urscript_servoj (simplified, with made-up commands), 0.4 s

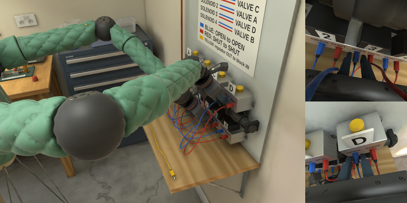R joints 110 41 -116 95 -112 51 -112, 973 -214 231, 64 6 -76, 0 -100 -8, 23. L joints 97 10 -116 80 57 -52 92, 974 -123 67, 64 -8 -76, 0 -99 10, 23. Torso joints 645. Base. Camera 519 -928 757, 20 82 -54, 96 -29 -7
right: servoj([1.9258, 0.7103, -2.0310, 1.6630, -1.9465, 0.8824, -1.9629])
right: rq_move(202)
left: servoj([1.6930, 0.1734, -2.0299, 1.3955, 0.9916, -0.9146, 1.6027])
left: rq_move(201)
set_torso([0.645])
set_base([0.000, 0.000, 0.0000])

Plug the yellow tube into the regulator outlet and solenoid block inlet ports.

right: servoj([1.9507, 0.7303, -2.0280, 1.7023, -1.9449, 0.9029, -1.9532])
right: rq_move(201)
left: servoj([1.7234, 0.1874, -2.0350, 1.4466, 0.9947, -0.9316, 1.6279])
set_base([0.000, 0.000, -0.0002])
